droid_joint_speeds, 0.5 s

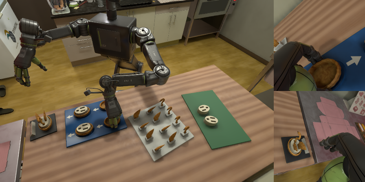R joints 88 38 -55 97 -119 101 -133, 548 -184 251, 0 0 -100, 100 0 0, 96, tips 15 -12 123, 21 106 124, 4 106 125, -13 107 122, -28 104 102. L joints 75 37 -80 101 41 -98 98, 548 196 34, 2 -1 -100, -78 -63 -1, 58, tips 15 -9 125, 24 -82 126, 6 -82 126, -11 -43 56, -22 -42 51. Torso joints 375. Base. Camera 912 444 728, -65 -19 -73, -30 95 2

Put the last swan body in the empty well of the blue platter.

[0.00, 0.00, 0.00, 0.00, 0.00, 0.00, 0.00, 0.00, 0.000, 0.000, 0.000, 0.000, 0.000, 0.000, 0.000, 0.000, 0.000, 0.000, 0.000, 0.000, 0.000, 0.000, 0.000, 0.03, 0.00, -0.05, -0.01, 0.02, 0.02, 0.03, 0.55, 0.000, 0.000, 0.000, 0.000, 0.000, 0.000, 0.000, 0.000, 0.000, 0.000, 0.000, 0.000, 0.000, 0.000, 0.000, -0.002, 0.000, 0.000, 0.000]
